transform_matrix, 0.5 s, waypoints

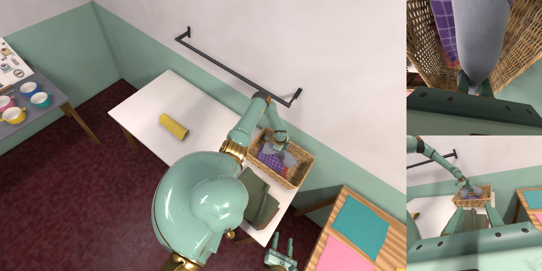R 384 48 344, 0 98 -21, 100 0 1, 48. L 335 591 141, 42 0 -91, 27 96 12, 18. Base. Camera 43 -173 1288, -17 49 -86, 91 42 6
right matrix: -0.007 1.000 0.003 0.384 0.209 -0.001 0.978 0.048 0.978 0.008 -0.209 0.344; gripper: 0.048
left matrix: -0.869 0.268 0.417 0.335 0.295 0.956 0.000 0.591 -0.398 0.123 -0.909 0.141; gripper: 0.018
base: 0.000 0.000 0.000

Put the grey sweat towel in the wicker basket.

right matrix: -0.008 1.000 0.003 0.384 0.209 -0.001 0.978 0.048 0.978 0.008 -0.209 0.344
left matrix: -0.865 0.266 0.426 0.339 0.308 0.951 0.033 0.601 -0.396 0.160 -0.904 0.115; gripper: 0.009
